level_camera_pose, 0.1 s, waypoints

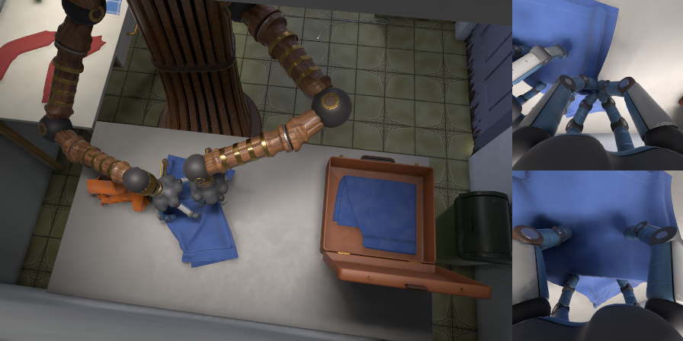R -298 1431 388, 38 93 0, 65 -26 -72, 129, tips 0 -75 179, 74 0 179, 0 74 179, -74 0 179. L -174 1343 387, 7 100 0, 71 -5 70, 4, tips 0 11 177, 16 0 177, -3 -13 175, -8 0 175. Base. Camera 1477, -2 94 34, 100 2 0
R426858347538593500565474428129t500500500i500500500m500500500r500500500 L457836347507600500571495570004t500500500i500500500m500500500r500500500 B500500500

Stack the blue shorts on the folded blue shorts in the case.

R426859347536593499565474428130 L456836347507600500571495570000t500480486i470500479m503525482r526500480 B500501500
